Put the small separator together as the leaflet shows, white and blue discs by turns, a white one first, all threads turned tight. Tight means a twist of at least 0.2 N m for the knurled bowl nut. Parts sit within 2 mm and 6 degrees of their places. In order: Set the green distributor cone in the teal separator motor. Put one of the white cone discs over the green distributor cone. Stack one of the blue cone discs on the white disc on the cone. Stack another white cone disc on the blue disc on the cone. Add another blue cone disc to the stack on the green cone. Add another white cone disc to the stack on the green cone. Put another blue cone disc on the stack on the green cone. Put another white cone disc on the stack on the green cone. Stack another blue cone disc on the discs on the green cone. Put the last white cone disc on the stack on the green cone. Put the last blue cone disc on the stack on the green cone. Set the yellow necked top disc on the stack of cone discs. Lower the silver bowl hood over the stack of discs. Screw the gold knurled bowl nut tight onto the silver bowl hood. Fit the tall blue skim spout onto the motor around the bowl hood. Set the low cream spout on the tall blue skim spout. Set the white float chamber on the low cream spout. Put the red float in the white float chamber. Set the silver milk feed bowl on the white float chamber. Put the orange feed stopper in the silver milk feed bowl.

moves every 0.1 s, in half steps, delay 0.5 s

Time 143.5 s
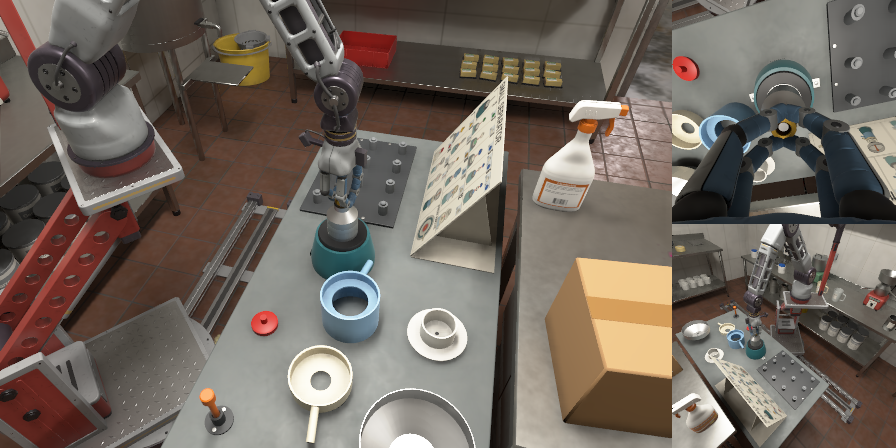C545 R500661431500600500566500575000t520498645i518505645m482502644r482496645e449520441

R501502502500624500500
R501502502500624500500
R501502502502624499500
R503502501499626498500
R503502501499626498500
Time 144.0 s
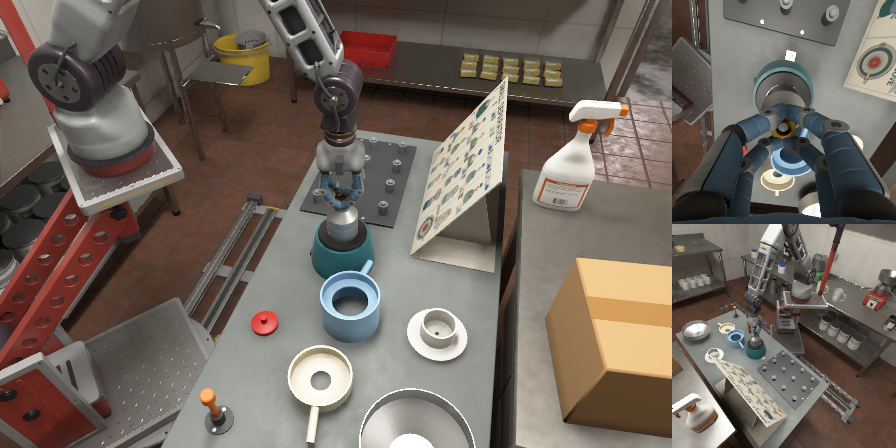C545 R500661431500600500596500472000t520498645i518505645m482502644r482496645e449520441

R503502503500624500500
R503502501502624499500
R503502501500624500500r500517491
R503502501500624500500
R503502501500624500500
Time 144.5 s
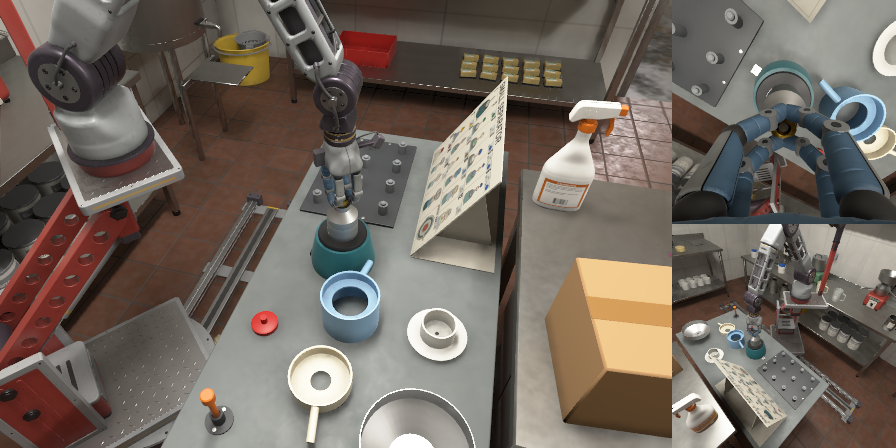C545 R500661431500600500517500401000t520499645i518505645m482502644r482497645e449520441

R503502501502626499500i500482491
R503502501500618500500
R502502499500576500500
hold
hold
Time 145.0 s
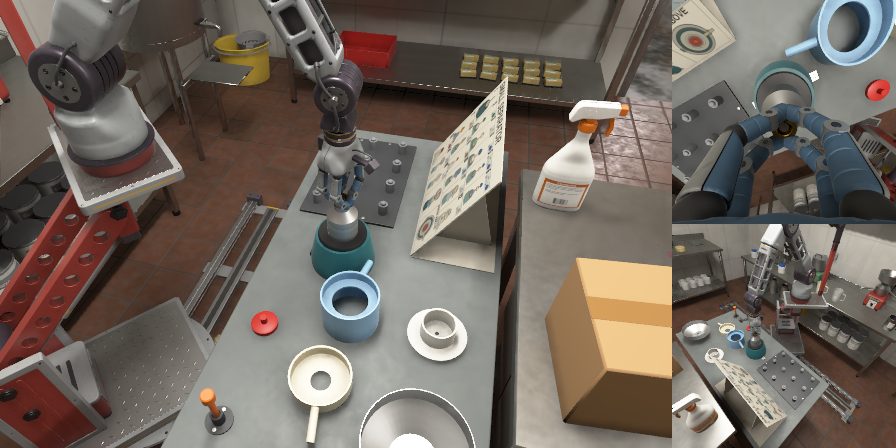C545 R500661431500600500419500442000t520499645i518506645m482502644r482497645e449520441

hold
R502502499500498500500t499507496i500484492m500488493r500514492
R502502499500494500500t499498499i500495497m500498498r500503497
R502502499500490500500t499487501i500507500m500511501r500491500
R502500499500480500500t499483502i500512501m500515502r500486501
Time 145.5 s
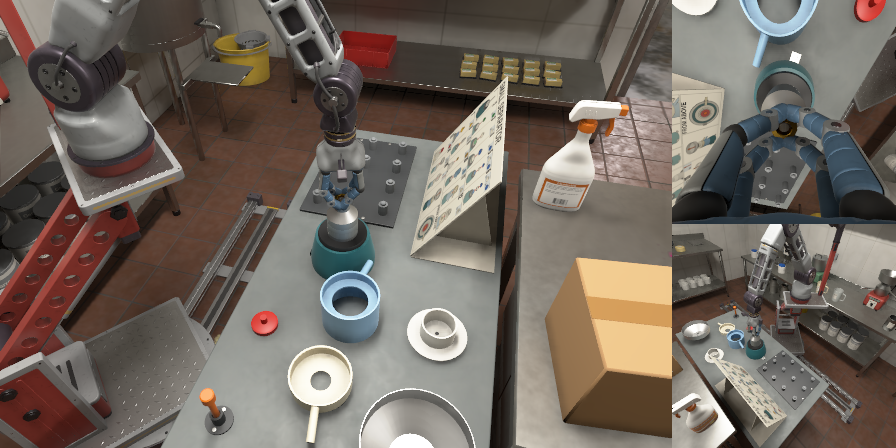C545 R500661431500600500400500495000t520500645i518506646m482502644r482497645e449520441

R502498499500442500500t498483502i500513501m500517503r500485502
R500498500500402500500t499490501i500511502m500515503r500489502
R500500500500380500500t499498501i500505501r500496501
R500500500500376500500i500500501m500501500r500500501
R500500500500376500500t500502500i500498500m500497500
R500500500500378500500r500501500
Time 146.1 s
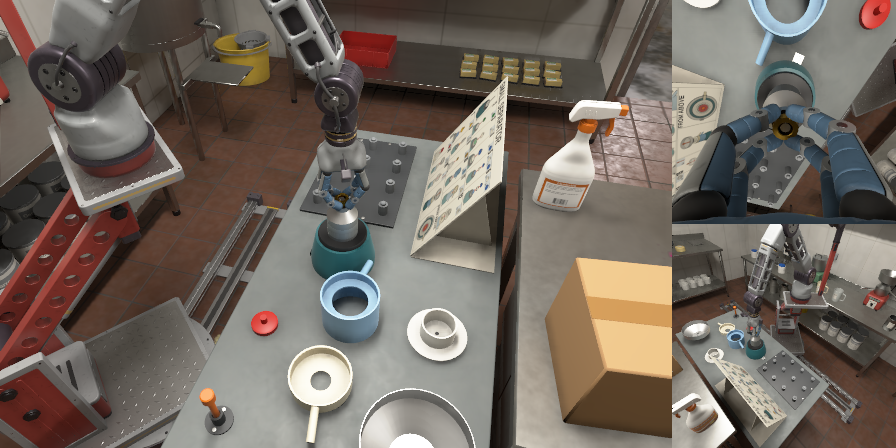C545 R500661431500600500403500475015t519484646i518515646m482513645r482485646e449520441

R500500500500378500500
R500500500498378501500
R500500500498376501500
R500500500500376500500
R500500500500378500500
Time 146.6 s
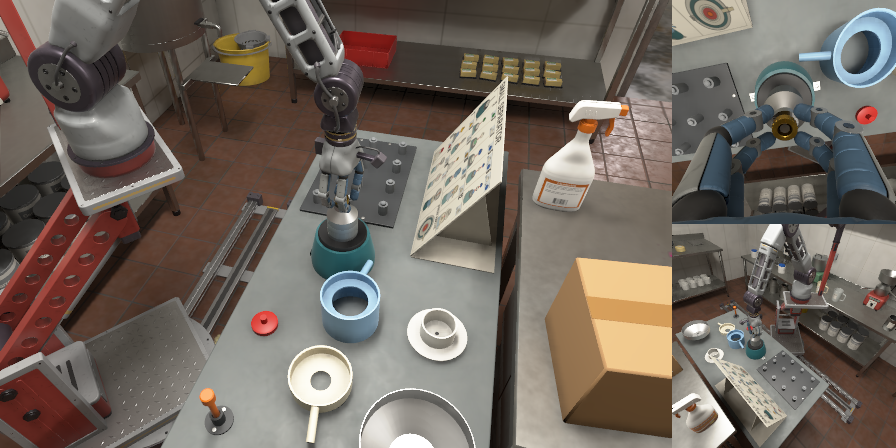C545 R500661431500600500478500402020t518482647i518518647m482519647r482482647e449520441

R500500500500378500500
R500500500500378500500
R499500498500378500500
R500500500498378501500
R500500500498376501500
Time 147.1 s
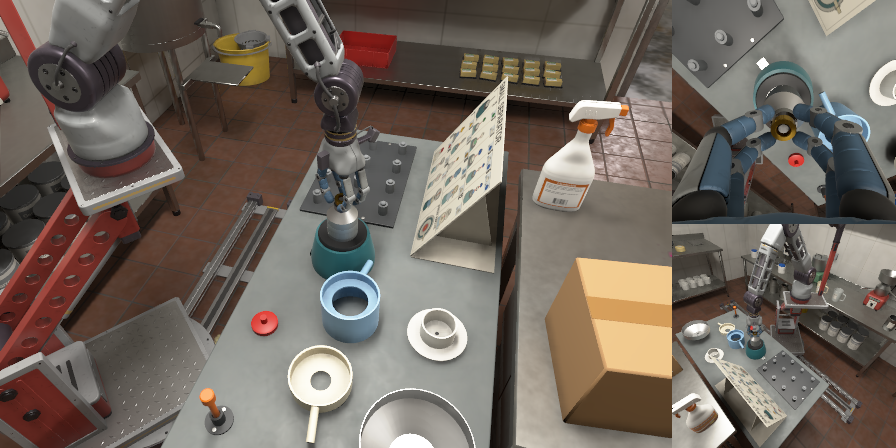C545 R500661431500600500578500437020t518482646i518518647m482518647r482482647e449520441

R501500502500376500500
R500500500500378500500
R500500500498378501500
R500500500498376501500
R500500500500376500500
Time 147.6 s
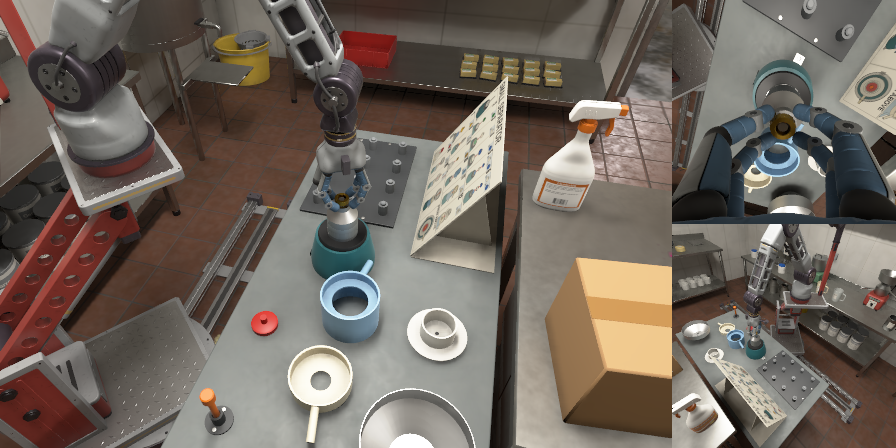C545 R500661431500600500591500542020t518482646i518518647m482518647r482482647e449520441

R500500500500378500500
R500500500498378501500
R500500500498378501500
R500500500500378500500
R500500500500386500500
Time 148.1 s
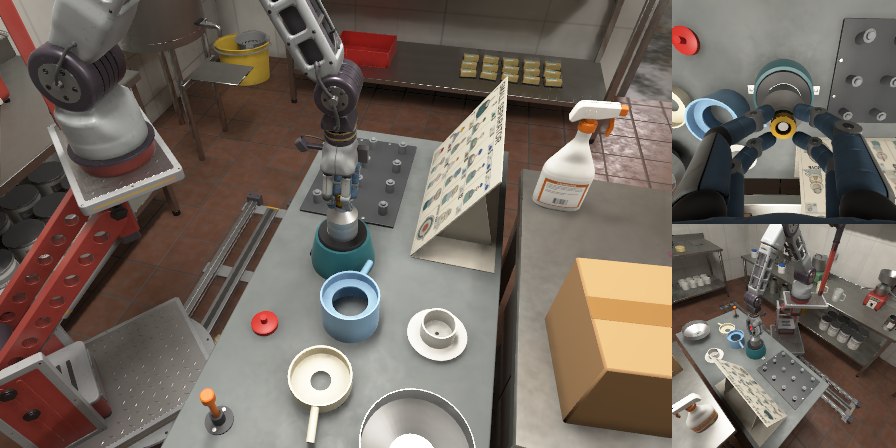C545 R500661431500600500503500600020t518482646i518518647m482518647r482482647e449520441

R500500500500426500500
R500500500500470500500
hold
hold
Rt500501500i500498500m500498500r500502500
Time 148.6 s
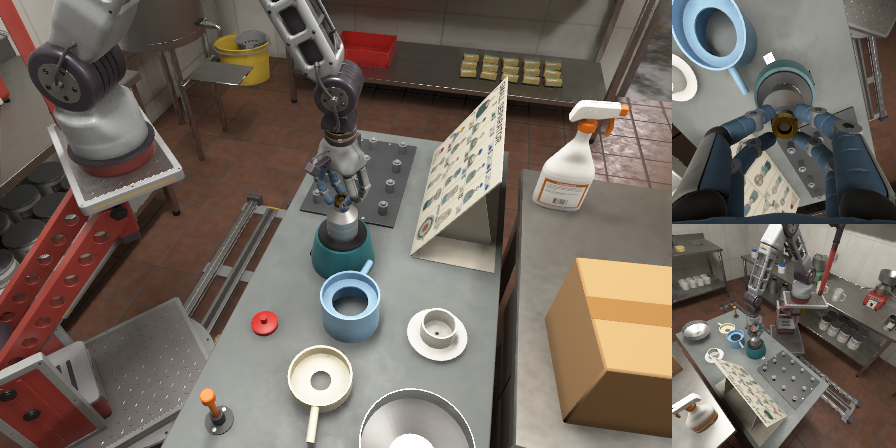C545 R500661431500600500413500549020t518482646i518518647m482518647r482482647e449520441

Rt500505500i500495500m500495500r500505500
Ri500495500r500505500
Rt500505500i500494500m500495500r500506500
Rt500505500i500494500m500495500r500506500
Rt500505500i500494500m500495500r500506500
Rt500505500i500500499m500495500r500506500
Rt500501499i500496498m500498499r500502499
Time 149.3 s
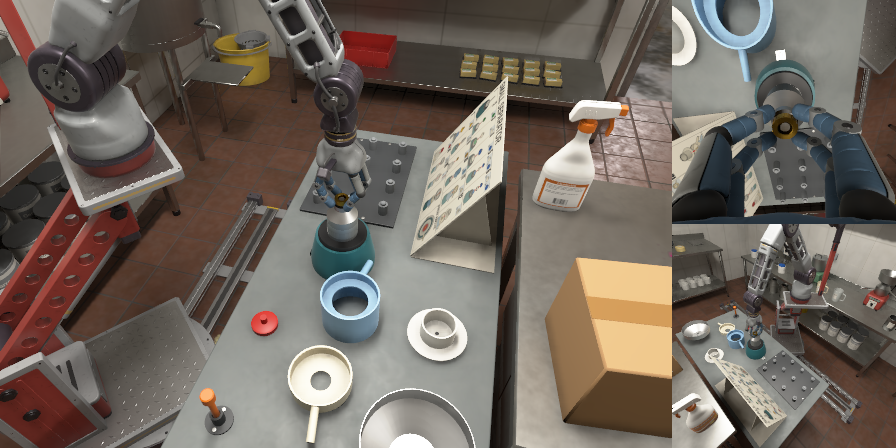C545 R500661431500600500407500537014t518485646i518515647m482515647r482485647e449520441

Rt500505497i500488495m500491496r500509495
Rt500510495i500481492m500484492r500515492
R500500500500508500500t500509496i500483493m500486493r500515493
R500500500500550500500
R500500500500596500500
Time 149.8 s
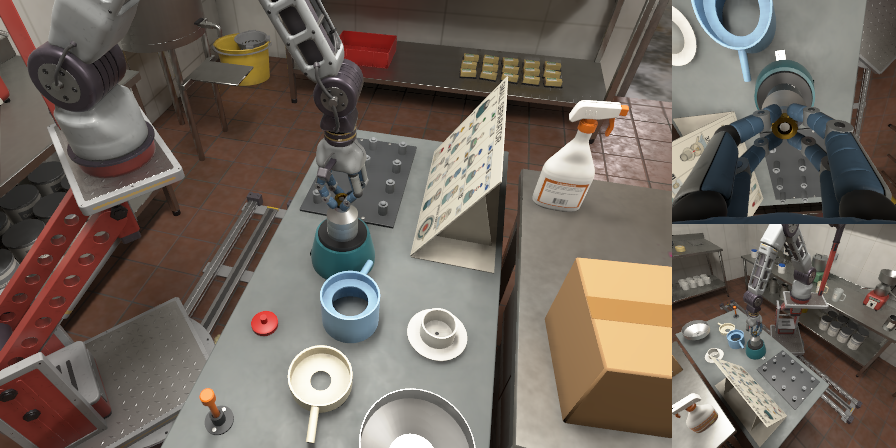C545 R500661431500600500407500537006t518491647i518512647m482510647r482491648e449520441

R500500500500620500500m500490495
R500500500500624500500
R500500500500624500500
R500500500500624500500
R500500500502624499500
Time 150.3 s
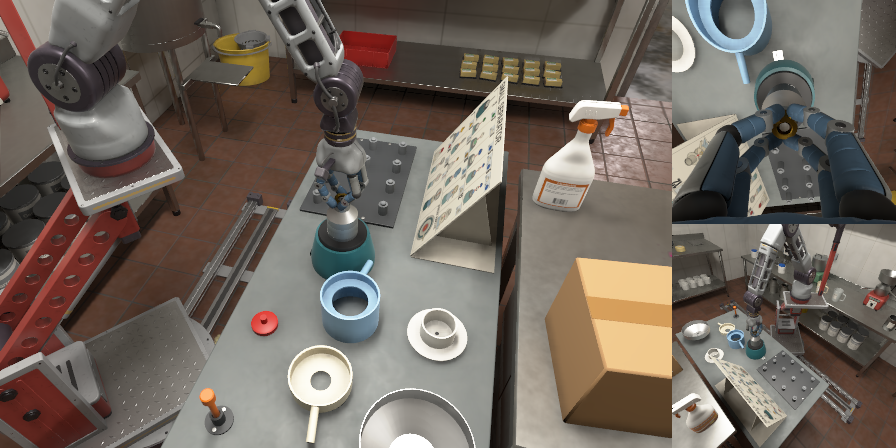C545 R500661431500600500419500558002t519494645i518511647m482506645r482491647e449520441

R500500500502626499500
R500500500500626500500
R501500502500624500500
R501500502500624500500
R500500500502626499500t499507496i500483492m500490495r500516492
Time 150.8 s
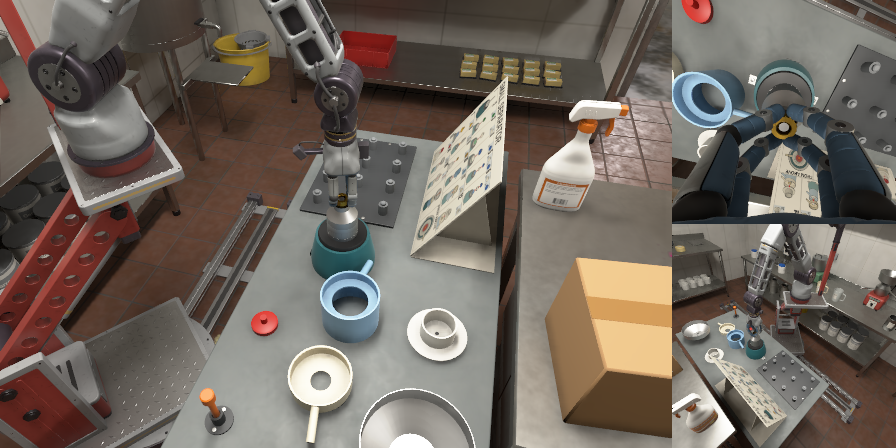C545 R500661431500600500516500599002t519494645i518511647m482505645r482491647e449520441

R501500502502626499500t499508496i500481491m500489494r500518491
R501498502500624500500t499510495i500479490m500487493r500520490
R501498502500624500500i500478489m500486492r500521489
R501498502499624498500
R503498501499626498500m500487493
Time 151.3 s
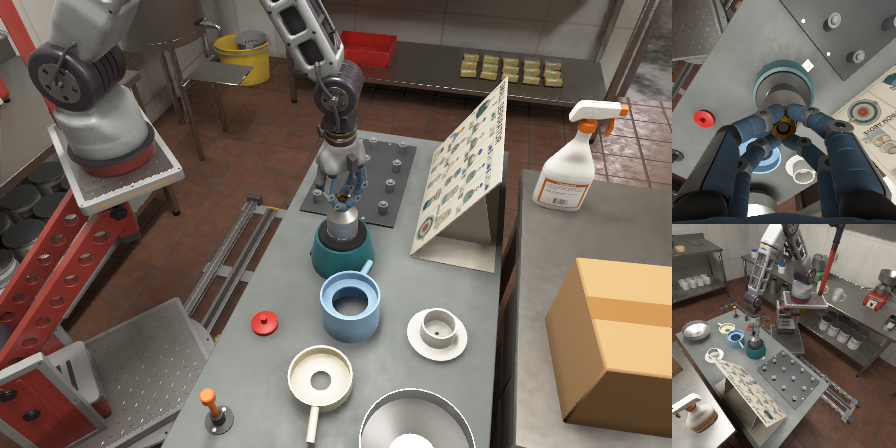C545 R500661431500600500596500528001t519494645i518511647m482504645r482491647e449520441

R503498501502626499500
R503498501502624499500
R503498501500624500500
R503498501499624498500
R503498501499626498500
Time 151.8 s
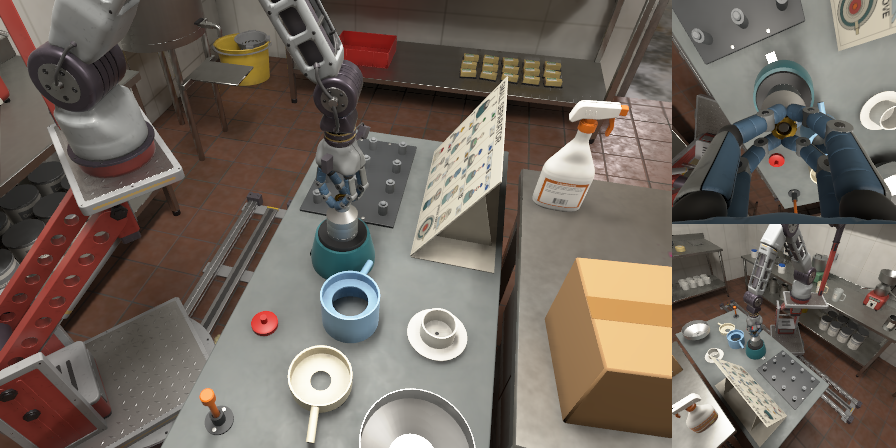C545 R500661431500600500567500426000t519496644i518510647m482503644r482491647e449520441

R503498501502626499500
R502498499502624499500
R502498499500624500500
R502496499500616500500
R502496499500576500500t499506497i500481491m500489494r500519491
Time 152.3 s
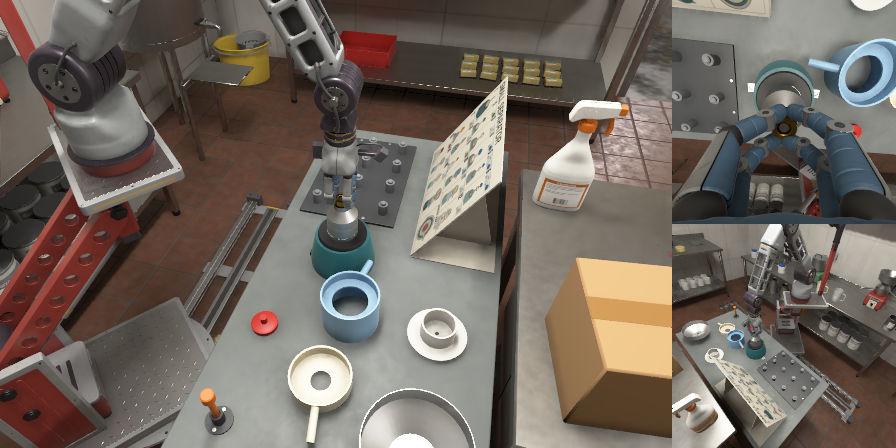C545 R500661431500600500462500408000t520496644i518510647m482503644r482491647e449520441

Rt499504497i500482492m500491495r500517492
R502496499500506500500t499506497i500480491m500489494r500519491
Rt499507496i500479490m500487493r500521490
Rr500521489
Rm500488493r500520489
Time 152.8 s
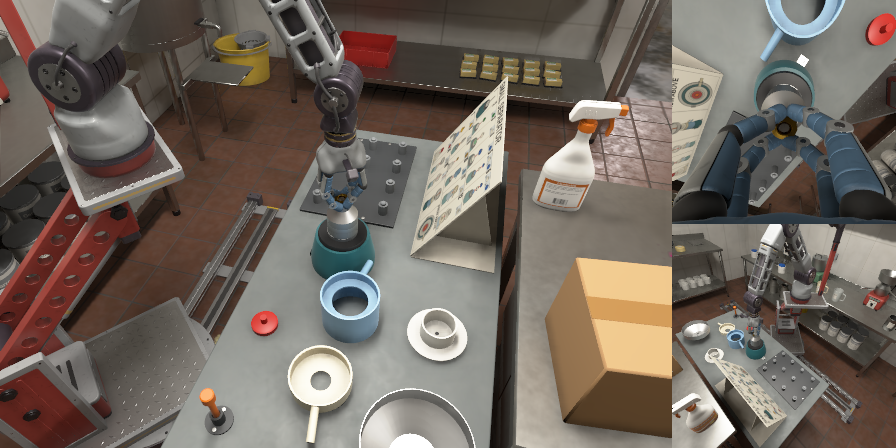C545 R500661431500600500401500488000t520497644i518510647m482503644r482491647e449520441

R502498499499496498500t499502498i500485493m500494496r500514493
R502498499499494498500t499493501i500498497m500505500r500502497
R502496499500490500500t499487502i500506499m500514502r500493499
R502496499500480500500t499486503i500508500m500515503r500491500
R500498500500442500500t499489502i500508500m500514502r500491501
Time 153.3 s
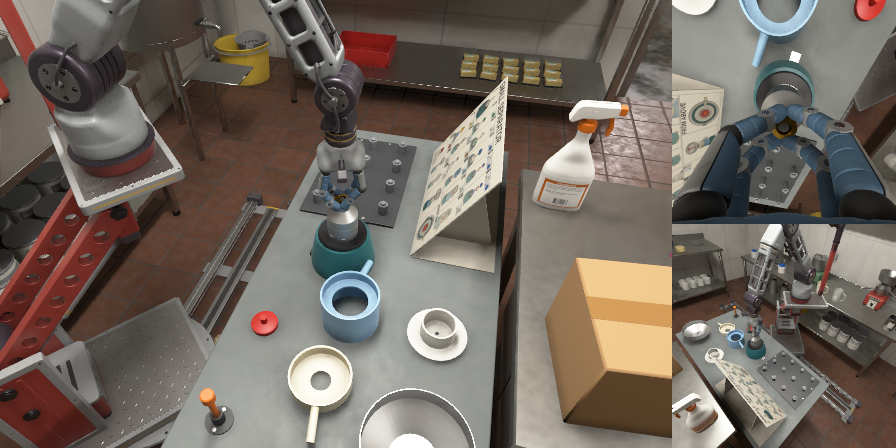C545 R500661431500600500400500495000t520497644i518510647m482503644r482491647e449520441

R497502499500402500500t500496501i500505501m500510502r500496501
R498502501498382501500t499500500i500501500m500502500
R498500501498378501500t500502500m500498500
R500500500500378500500
R499500498500378500500i500499500
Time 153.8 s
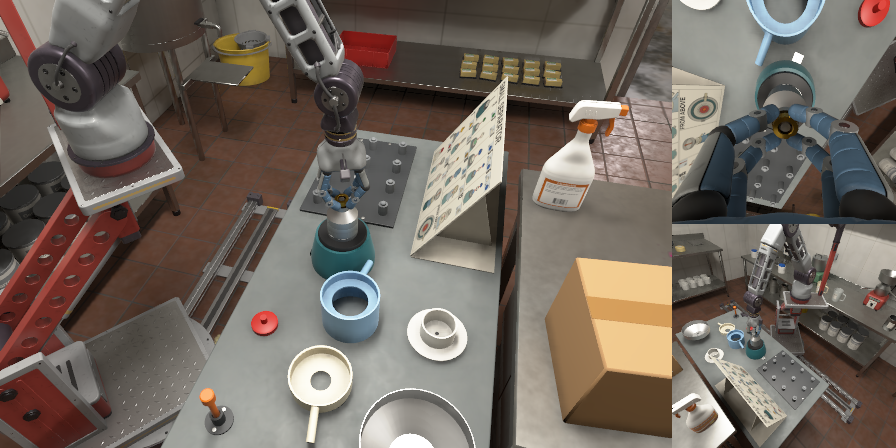C545 R500661431500600500402500482017t519483646i518516646m482515646r482485646e449520441

R500500500500378500500
R501500502498376501500
R500500500498376501500
R500500500500378500500
R499500498500378500500
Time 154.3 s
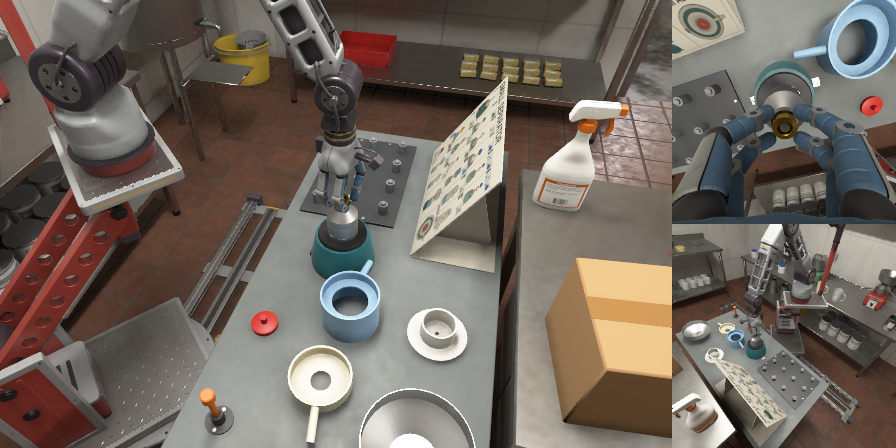C545 R500661431500600500467500405020t518483647i518518646m482518647r482482647e449520441

R500500500500378500500
R500500500498376501500
R500500500498376501500
R500500500498378501500
R500500500501378502500
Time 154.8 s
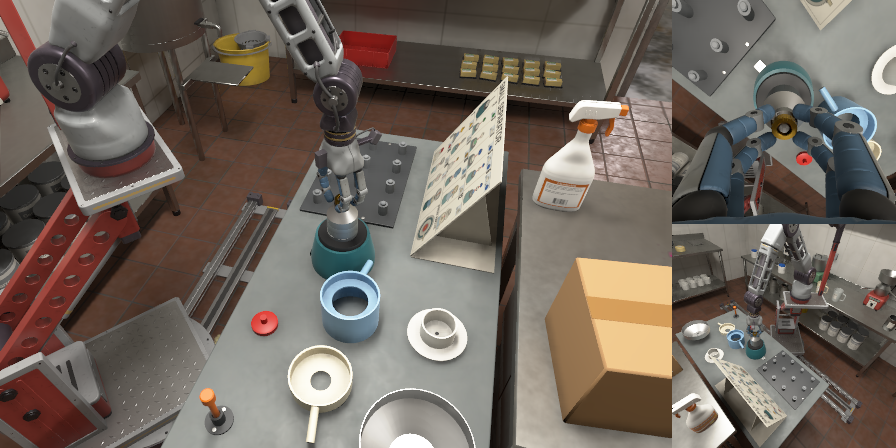C545 R500661431500600500570500429019t518483647i518518646m482518647r482482647e449520441

R500500500501378502500
R500500500500378500500
R500500500500376500500
R500500500498376501500
R500500500498378501500
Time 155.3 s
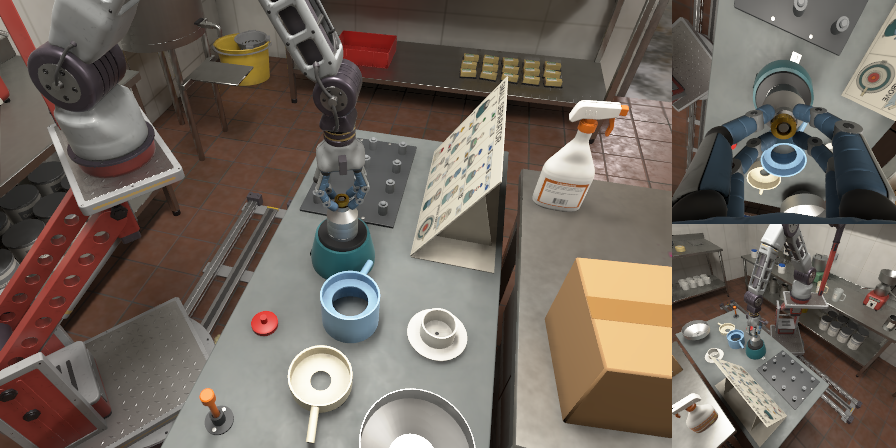C545 R500661431500600500595500531019t518483647i518518646m482518647r482482647e449520441

R500500500500378500500
R500500500500378500500
R500500500500376500500
R501500502500376500500
R500500500500386500500
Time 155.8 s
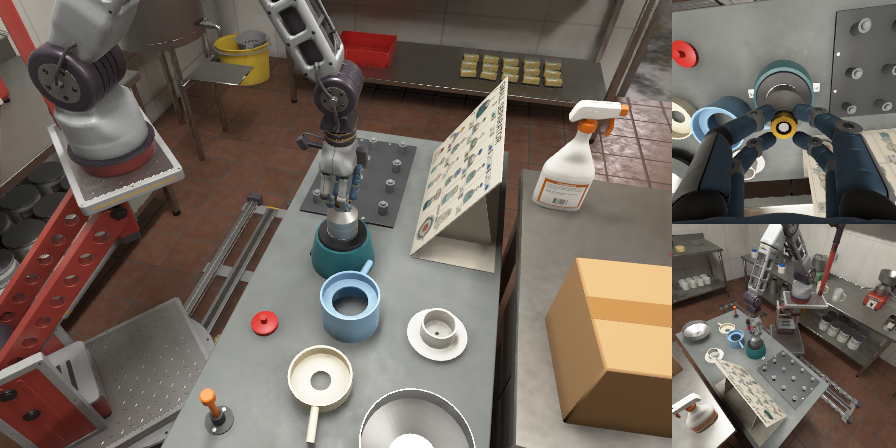C545 R500661431500600500514500599019t518483647i518518646m482518647r482482647e449520441

R500500500500428500500
R500500500500472500500
hold
hold
Rt500502500i500499500m500498500r500502500
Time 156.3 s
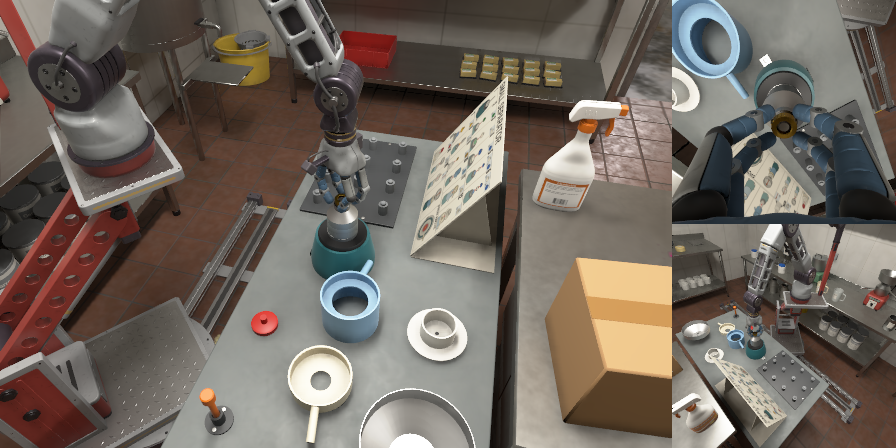C545 R500661431500600500418500557019t518483647i518518646m482518647r482482647e449520441

Rt500506500i500495500m500495500r500505500
Rm500495500r500505500
Rt500506500i500495500m500495500r500505500
Rt500506500i500495500m500494500r500505500
Rt500501500i500495500m500495500r500505500
Rt500500499i500495500m500494500r500505500
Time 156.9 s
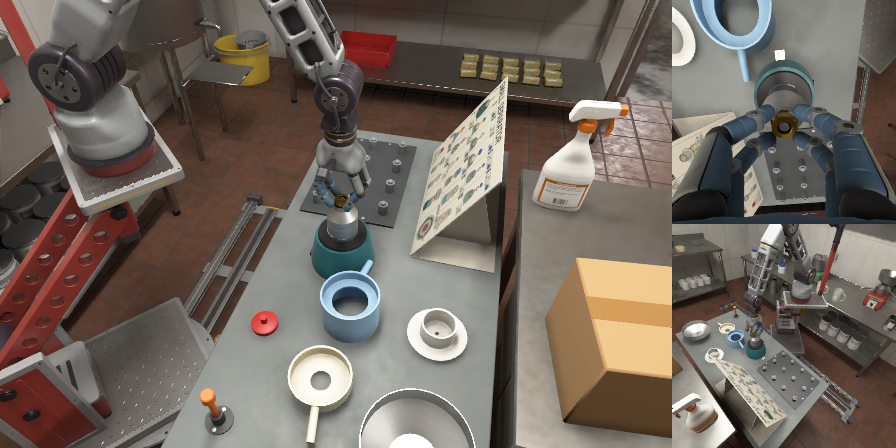C545 R500661431500600501407500538018t518484647i518517646m482517647r482483647e449520441

Ri500494500m500499500r500505500
Rt500503499i500497499m500497499r500502499
Rt500509497i500490495m500490495r500510495
Rt500514494i500483491m500483491r500517491
Rt500515493i500479489m500479489r500521489
